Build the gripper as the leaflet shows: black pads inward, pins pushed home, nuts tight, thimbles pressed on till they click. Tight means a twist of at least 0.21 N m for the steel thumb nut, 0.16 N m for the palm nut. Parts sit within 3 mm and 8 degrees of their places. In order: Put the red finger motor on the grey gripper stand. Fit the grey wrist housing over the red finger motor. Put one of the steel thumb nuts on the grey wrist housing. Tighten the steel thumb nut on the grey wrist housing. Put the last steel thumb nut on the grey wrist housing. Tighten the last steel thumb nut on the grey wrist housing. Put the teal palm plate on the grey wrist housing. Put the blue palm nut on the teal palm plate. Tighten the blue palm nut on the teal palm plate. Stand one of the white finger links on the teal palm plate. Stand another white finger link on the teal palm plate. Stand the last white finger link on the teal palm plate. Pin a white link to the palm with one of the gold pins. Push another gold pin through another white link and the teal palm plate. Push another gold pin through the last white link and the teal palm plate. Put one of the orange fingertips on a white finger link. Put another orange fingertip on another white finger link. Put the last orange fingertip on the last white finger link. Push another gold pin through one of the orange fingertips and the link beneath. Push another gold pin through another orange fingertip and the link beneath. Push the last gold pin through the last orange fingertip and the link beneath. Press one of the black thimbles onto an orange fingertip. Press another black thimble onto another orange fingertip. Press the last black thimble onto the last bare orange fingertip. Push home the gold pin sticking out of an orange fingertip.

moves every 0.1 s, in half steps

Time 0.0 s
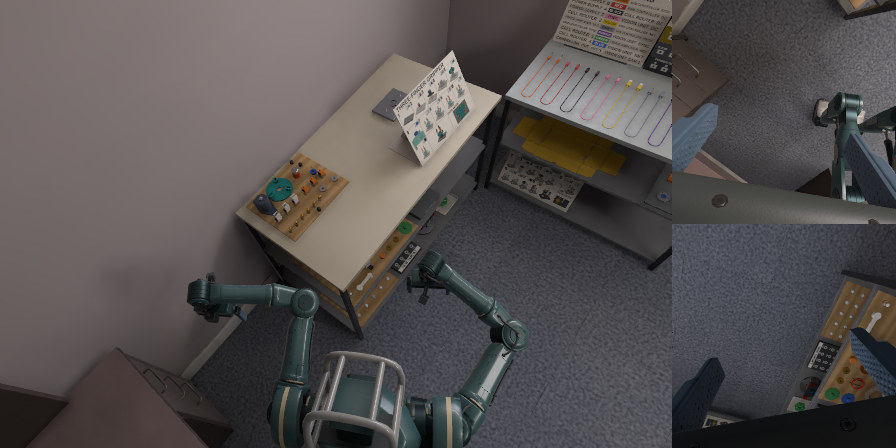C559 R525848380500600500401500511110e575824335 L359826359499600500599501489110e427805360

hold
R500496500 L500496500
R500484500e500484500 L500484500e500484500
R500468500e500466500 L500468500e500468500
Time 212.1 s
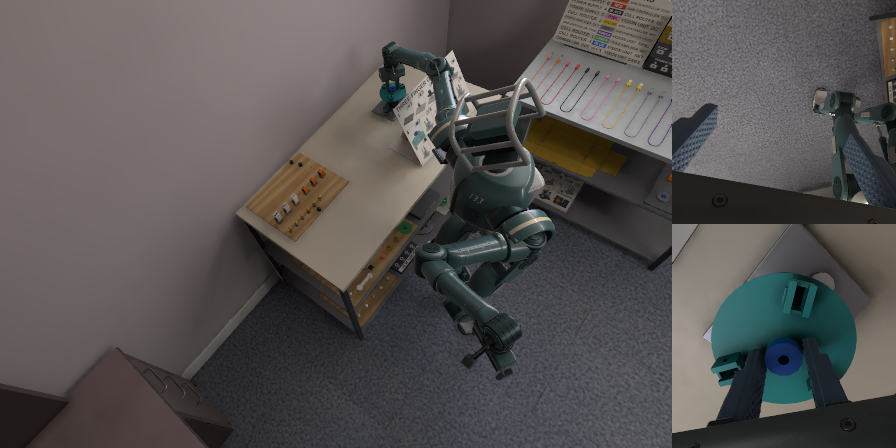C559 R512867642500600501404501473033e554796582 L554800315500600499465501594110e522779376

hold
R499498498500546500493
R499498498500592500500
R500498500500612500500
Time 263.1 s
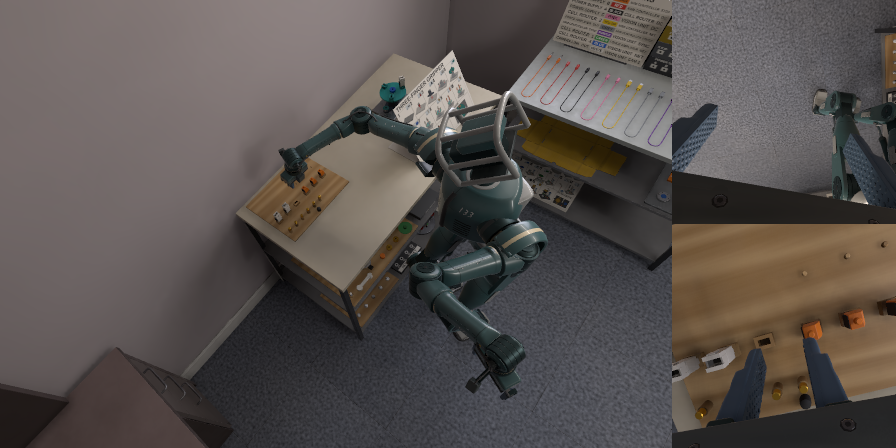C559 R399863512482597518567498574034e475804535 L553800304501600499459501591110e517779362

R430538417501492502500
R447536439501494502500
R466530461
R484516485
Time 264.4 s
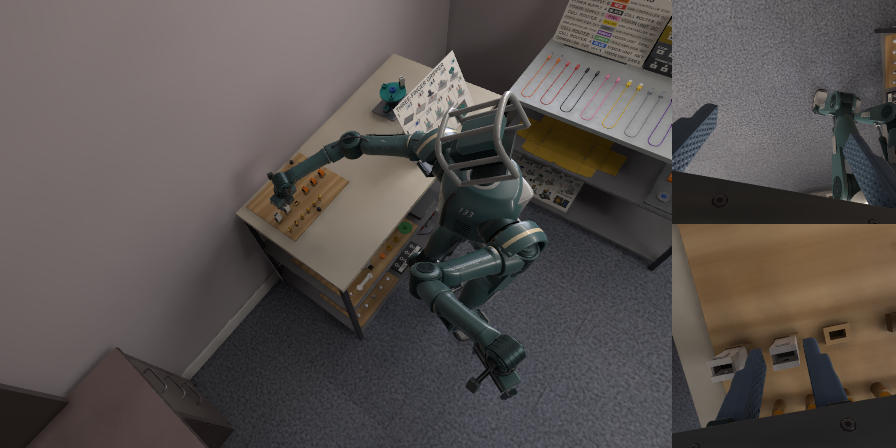C559 R386877498480597517563500578034e466811514 L553800304501600499459501591110e517779362

R500518500
hold
hold
R500500500500500500481
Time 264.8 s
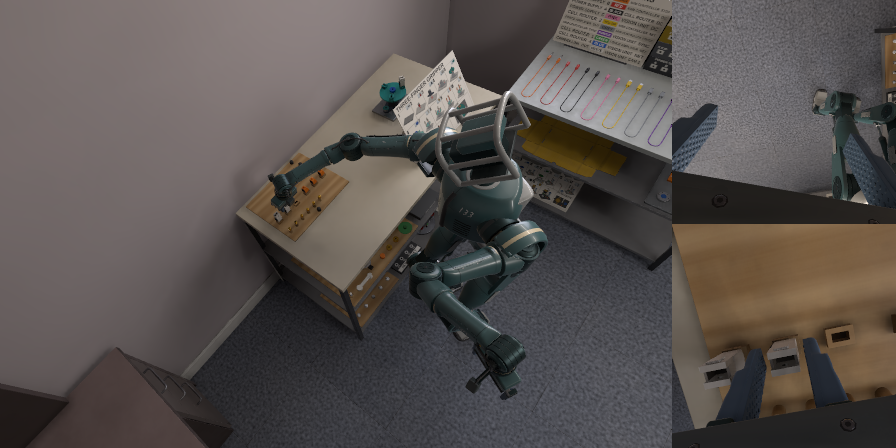C559 R386880498480597517563500578034e466812513 L553800304501600499459501591110e517779362

hold
R500500500
hold
hold
hold
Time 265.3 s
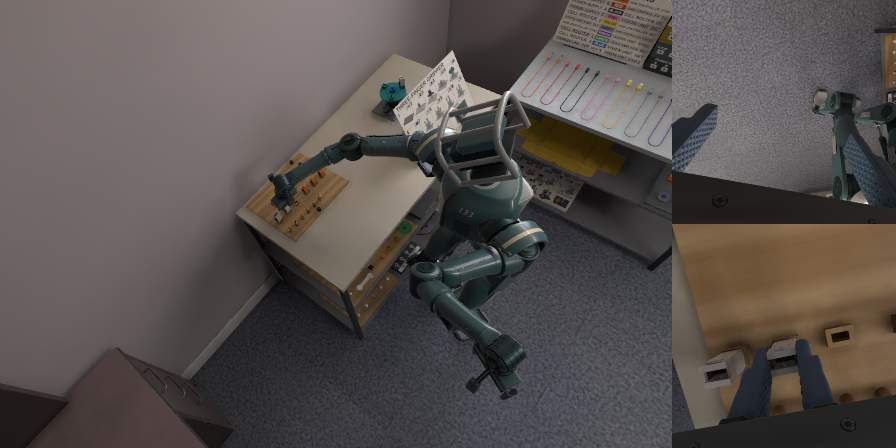C559 R386880498480597517563500578022e466812513 L553800304501600499459501591110e517779362

R500484500500500500490
R504466505500502500500
R516450520498506501500
R533446537496514500500
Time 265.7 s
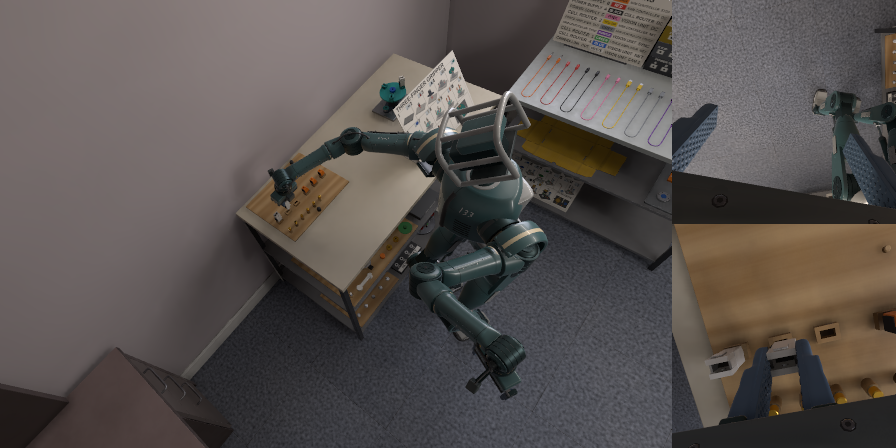C559 R389872501480597517565501576022e467810518 L553800304501600499459501591110e517779362

R555446561491530499500
R572450578489544498500
R583456589488552496500
R585462590487556494500
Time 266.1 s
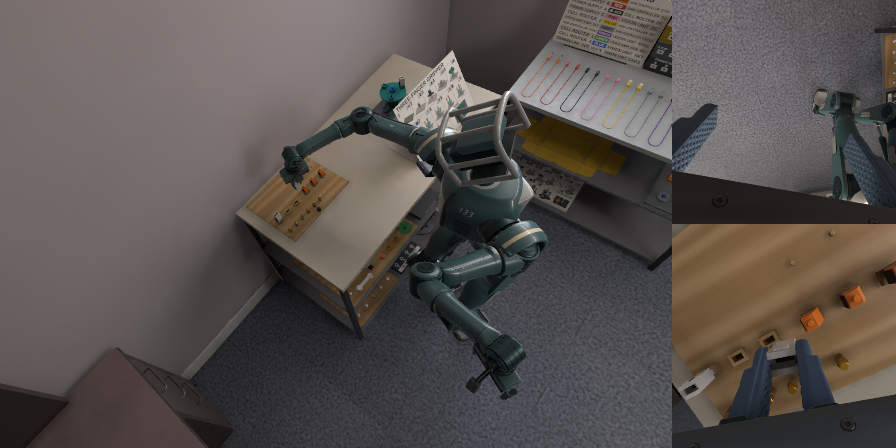C559 R404862517486598514586505551022e478805538 L553800304501600499459501591110e517779362

R585466590488556496500
R586470592490556495500
R586474594492556495500
R586476594492556495500
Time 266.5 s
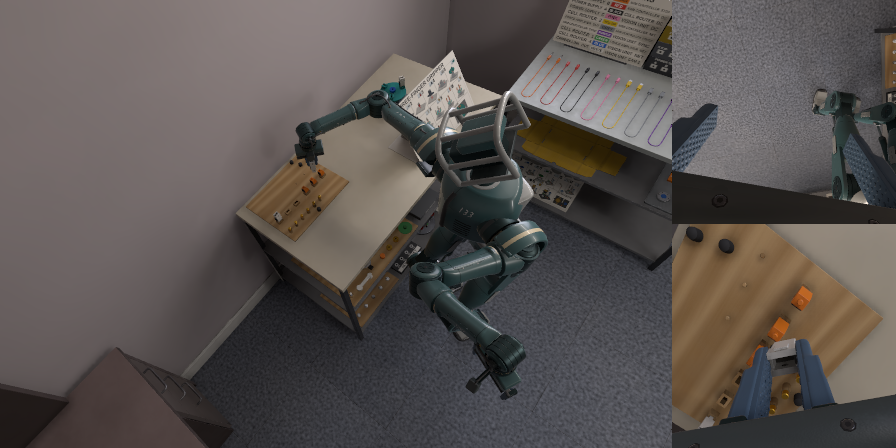C559 R422855536493599511599506512022e494802554 L553800304501600499459501591110e517779362

R586476592492554495500
R586478594493554494500
R586480594495554493500
R586480592495554493500
